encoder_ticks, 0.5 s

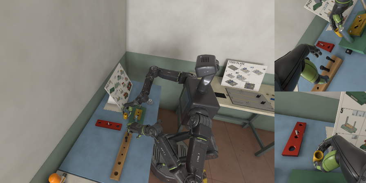R joints 89 16 -105 99 40 -66 127, 531 57 899, 14 43 -89, 95 -30 0, 31, tips 15 23 124, 24 69 126, 6 70 125, -10 40 66, -21 39 59. L joints 18 67 -13 135 56 -65 17, 427 254 969, 27 3 -96, -84 50 -22, 70, tips 15 -4 124, 23 -89 125, 6 -89 126, -10 -40 66, -22 -39 59. Torso joints 398. Base. Camera 363 718 1758, 10 -75 -66, -98 -18 6
3058,2229,853,3179,2499,1295,3494,31,15,23,124,24,69,126,6,70,125,-10,40,66,-21,39,59,2254,2815,1904,3586,2680,1311,2246,70,15,-4,124,23,-89,125,6,-89,126,-10,-40,66,-22,-39,59,398,0,0,2048

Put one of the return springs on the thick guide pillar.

3064,2229,859,3181,2507,1290,3489,12,16,36,122,23,60,124,6,63,124,-10,40,63,-20,39,56,2254,2815,1904,3586,2680,1311,2246,70,15,-5,124,23,-89,125,6,-89,126,-10,-40,66,-22,-39,59,398,0,0,2048
